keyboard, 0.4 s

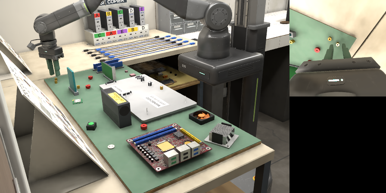R -436 433 1289, 1 100 0, -84 0 54, 28. Base. Camera 483, -2 41 91, 100 6 0

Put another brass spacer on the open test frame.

> d1 f6
